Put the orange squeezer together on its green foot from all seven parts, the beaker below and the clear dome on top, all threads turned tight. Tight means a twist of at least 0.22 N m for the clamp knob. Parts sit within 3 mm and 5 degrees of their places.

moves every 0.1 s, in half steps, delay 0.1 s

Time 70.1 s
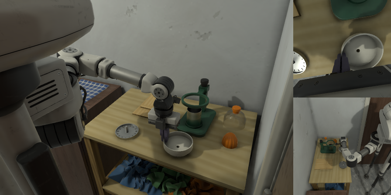C530 R506643410500600500589500455002e423565439

R500442500
R500416500
R503390505500498500500
R508376509500496500500
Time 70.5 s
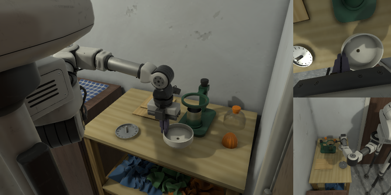C530 R506631410500600500589500455002e422560438

R513372518500494500500
R519378526498490501500
R528402541498486501500
R538432554500482500500
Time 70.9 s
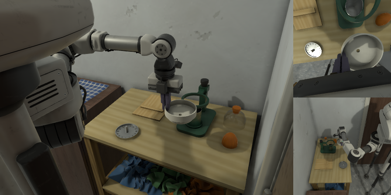C530 R510604415500600500592500461002e422546435

R551474572500476500500
R557504583500470500500
R558520584500470500500
R552522574501474497500
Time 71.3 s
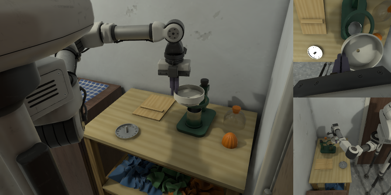C530 R521602430499600499598501479002e431546436

R538516554501482497500
R524512534502488499500
R510506517
hold
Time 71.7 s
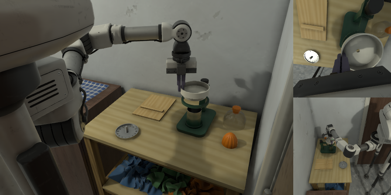C530 R526605438500600500599500488002e435547437

hold
R500500500
hold
R502506499
R502516499501500497500
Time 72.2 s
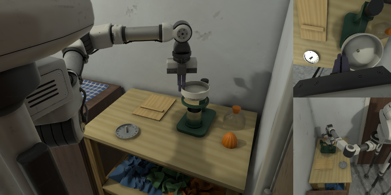C530 R526605439500600500599500488002e436547437

R502526499
R501532502502500499500
R500530500
R500526500
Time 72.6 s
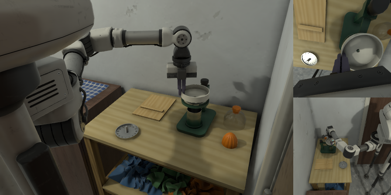C530 R526611439500600501599500488002e436550438

R500516500
R500508500
hold
hold
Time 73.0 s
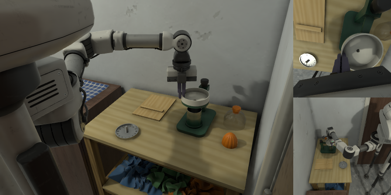C530 R527613439501600501599500488002e436551438

hold
R500500500
R500502500
R500504500
R500500500
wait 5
R500500500500500500515
hold
hold
hold
hold
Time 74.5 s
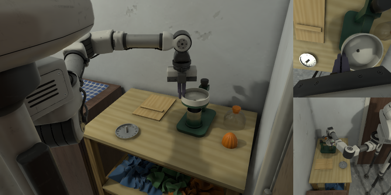C530 R526613439500600501599500488010e436551438

hold
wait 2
R500486500
R497470499
R490454499
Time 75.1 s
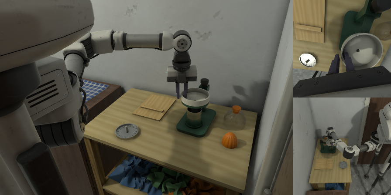C530 R526612439500600501599500488017e436551438

R477452497500500500517
R450474494
R422504492
R397540490
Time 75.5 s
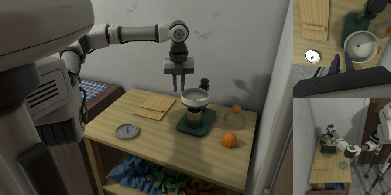C530 R520605438501600501599500488017e426547436

R385560488
R379572486498500501500
R379574486
R380576488
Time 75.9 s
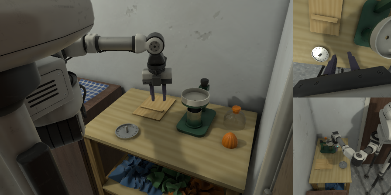C530 R497616435501600501599499488034e403553430

R382574487
R392568488
R406558489499500503500
R433544492
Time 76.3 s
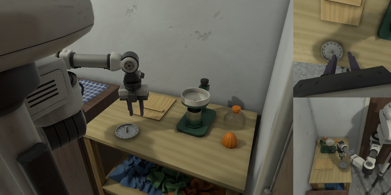C530 R477629433501600500599499488034e387559421

R456528495
R478512499
hold
hold
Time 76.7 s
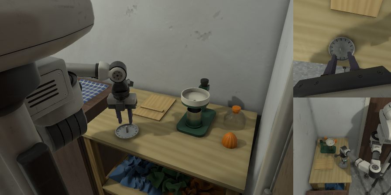C530 R466636431500600500599500488034e379561415

hold
R501510502
R501524502
R501544502
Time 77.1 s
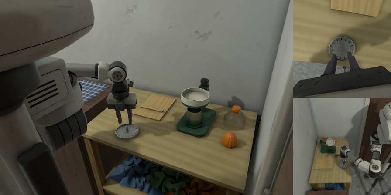C530 R466636431500600500599500488034e379562415

R501554502
R500548500
R500534500
R500516500
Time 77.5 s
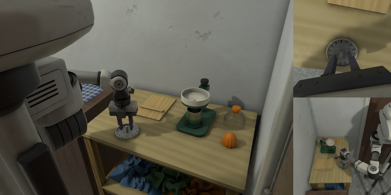C530 R467646431500600500599500488034e380567416

hold
R500500500
R500500500500500500472
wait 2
R500502500
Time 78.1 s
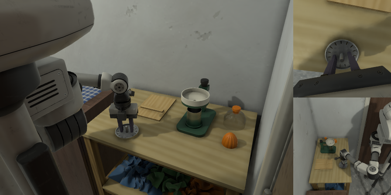C530 R467647432500600500599500488028e380567416

hold
hold
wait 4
R500488500
R500472500
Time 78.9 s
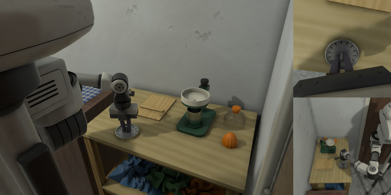C530 R467647432500600500599500488013e380567417

R504442500
R512418500
R529396502
R546386504
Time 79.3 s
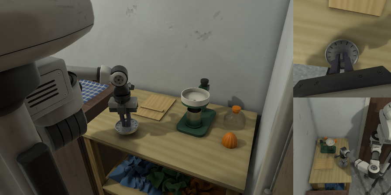C530 R468635432500600500599500488013e381559416

R569388504
R586400506
R602416506
R612428507
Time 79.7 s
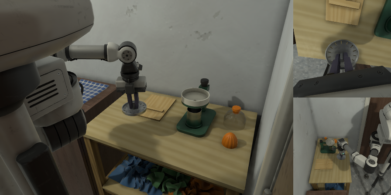C530 R480616433500600500599500488013e390551422

R620438507
R622446508
R625452509
R625454509499500498500
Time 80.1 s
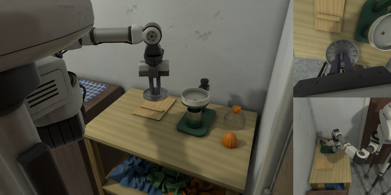C530 R503603434499600500599501488013e413544431

R627462508
R622472508
R605498506
R582518506
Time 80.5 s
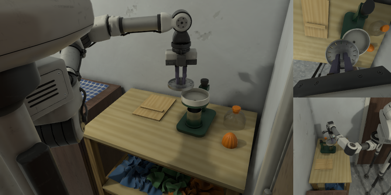C530 R531595436500600499599500488013e443541435

R547532505
R521530504
R504520502
hold
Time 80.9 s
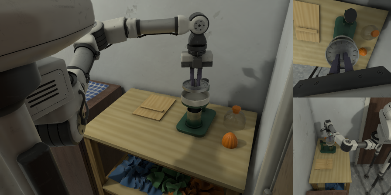C530 R540599437500600500599500488013e449544436

hold
hold
R499510498
R499522498502500499500
R499534498
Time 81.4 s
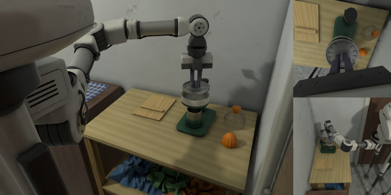C530 R540602437500600500599500488013e449545436

R500538500
R500536500
R500530500
R500524500
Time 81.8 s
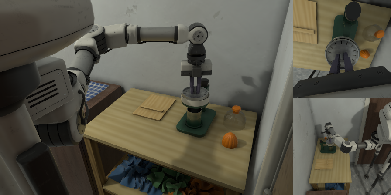C530 R540608437500600501599500488013e449547437

R500518500
R500510500
hold
hold
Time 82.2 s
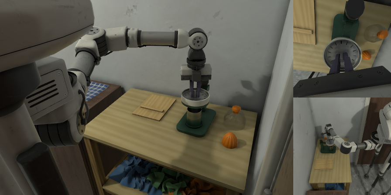C530 R540612437500600501599500488013e449549437

R500502500502500499515
R500500500
hold
hold
hold
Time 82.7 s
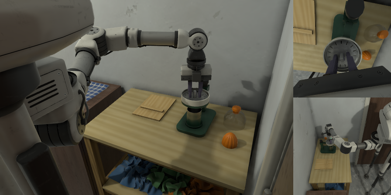C530 R539612437500600501599500488028e449549437

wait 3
R500486500
R500472500
R503452498
R508444491
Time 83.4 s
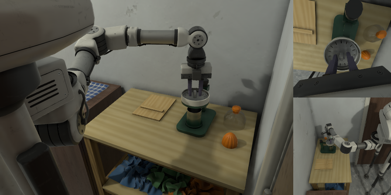C530 R540608437501600501599500488028e449547437

R529448470497500499500
R551464448498500501540
R573484423498500501540
R588500408500500500540
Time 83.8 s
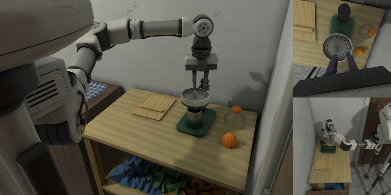C530 R545600432501600500599499488028e454543435

R589524405498500501540
R584548413498500501537
R567580432
R550606450
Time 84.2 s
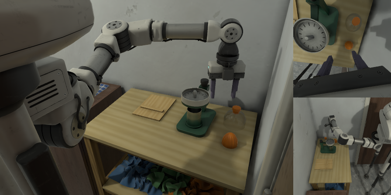C530 R564605412499600500599500488068e477547430

R530614471
R516604484
R506574494
R501548497
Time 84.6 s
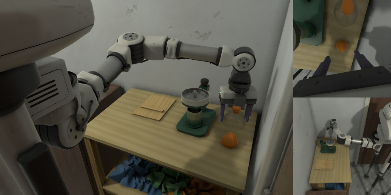C530 R569626406500600500599500488075e483557429

R500522500
hold
hold
hold
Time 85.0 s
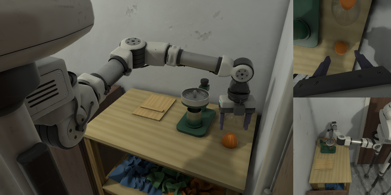C530 R569631406500600500599500488075e483558430

hold
R498508501
R498520501
R498542504
R498558504
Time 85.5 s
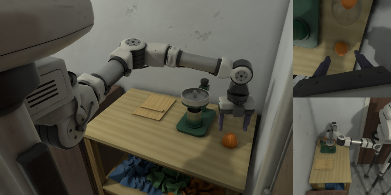C530 R569634406500600500599500488075e483560430

R497568502
R500564500
R500550500
R500532500
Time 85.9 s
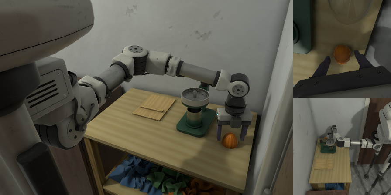C530 R569647407500600500599500488075e484567430

hold
R500504500
hold
R500500500500500500471
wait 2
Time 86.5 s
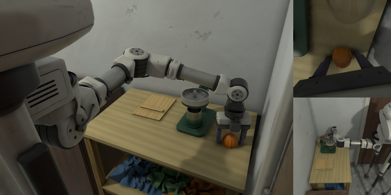C530 R569649407500600500599500488075e484568430

hold
hold
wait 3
R500486500
R500468500
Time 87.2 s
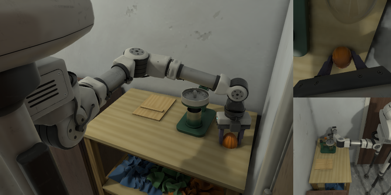C530 R569649407500600500599500488057e484568430

R499436503
R498408504
R492380507
R487366510
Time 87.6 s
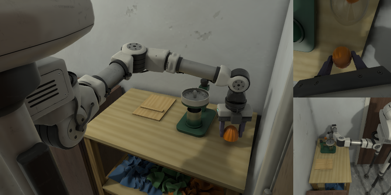C530 R568634407500600500599500488057e481559430

R479362519
R470368529
R455382547
R441402562
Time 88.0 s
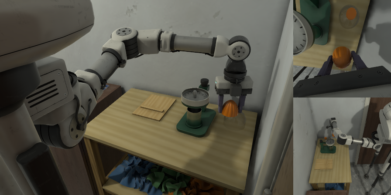C530 R565611411500600500599500488057e476548430

R424430581
R414456591
R416480590e409488515
R427498577
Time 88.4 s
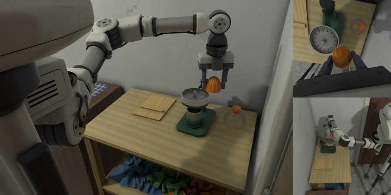C530 R548594428500600500599500488057e456541434

R451514551
R474522527
R492518509
hold
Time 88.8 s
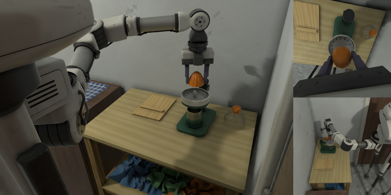C530 R539597437500600499599500488057e449543435

hold
hold
R500516500
R500532500
R500542500
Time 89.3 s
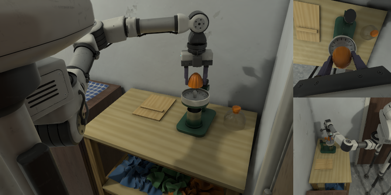C530 R539598437500600500599500488057e449543436

R500542500
R499542498
R499538498
R500532500
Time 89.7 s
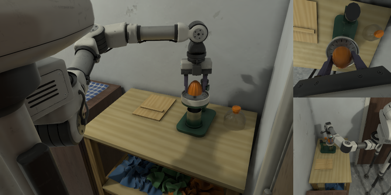C530 R539607437500600499599500488057e449547437

R501526502
hold
R500504500
hold
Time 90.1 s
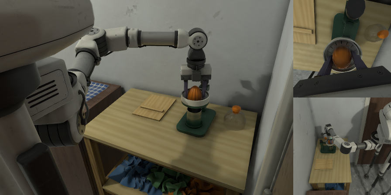C530 R539612437500600499599500488057e449549438

hold
R500502500502500499510
R500500500502500499509
hold
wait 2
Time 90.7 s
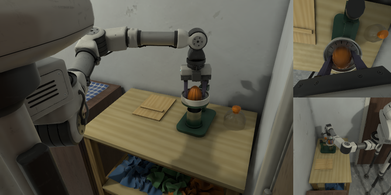C530 R539612437500600500599500488064e449549437

hold
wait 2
R500486500
R500468500
R500438500
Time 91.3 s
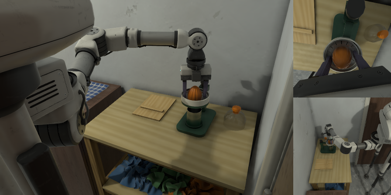C530 R539610437500600500599500488066e449548437

R502418499
R518416499
R540436498498500501488
R579470496
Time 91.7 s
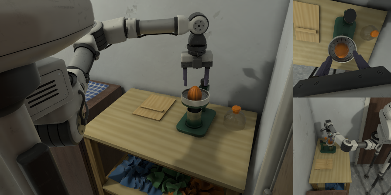C530 R541595437501600500599499488066e452542435

R609498497
R629524495
R632542498
R625566497
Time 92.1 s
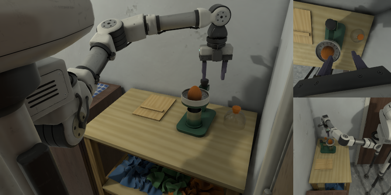C530 R560594436499600499599501488053e470544431

R609588497
R578602499
R548602500
R522580501
